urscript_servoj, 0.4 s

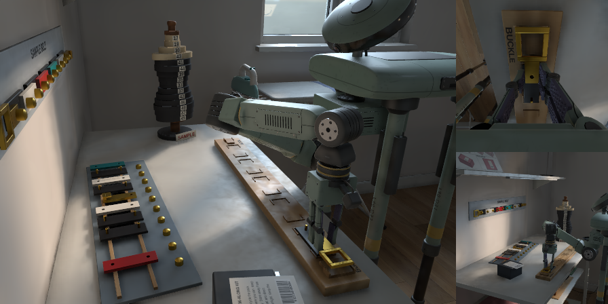R joints 1 115 -72 111 -60 97 25, 423 361 61, 0 0 -100, 100 1 0, 25. Torso joints 448. Base. Camera 809 947 514, -26 -89 -37, -96 27 2
servoj([0.0176, 2.0014, -1.2492, 1.9333, -1.0516, 1.6945, 0.4360])
rq_move(201)
set_torso([0.448])
set_base([0.000, 0.000, 0.0000])

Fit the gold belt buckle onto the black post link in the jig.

servoj([0.0205, 1.9890, -1.2651, 1.9540, -1.0680, 1.6767, 0.4428])
rq_move(221)
